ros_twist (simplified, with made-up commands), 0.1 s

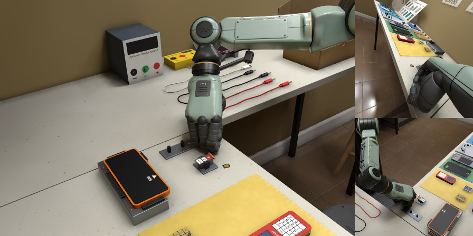R 548 -192 -3, -7 10 -99, 68 73 2, 2, tips 22 41 128, 24 72 131, 8 52 89, -14 49 80. Camera 893 336 461, -36 -77 -52, -89 46 -6

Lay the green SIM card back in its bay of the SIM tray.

twist: {linear: {x: 0.000, y: 0.000, z: 0.000}, angular: {x: 0.00, y: 0.00, z: 0.00}}
gripper: {position: 0.000}
thumb: {thumb_x: 0.002, thumb_y: 0.029, thumb_z: 0.000}
index: {index_x: 0.001, index_y: -0.025, index_z: -0.001}
middle: {middle_x: 0.000, middle_y: 0.000, middle_z: 0.000}
ring: {ring_x: 0.000, ring_y: 0.000, ring_z: 0.000}
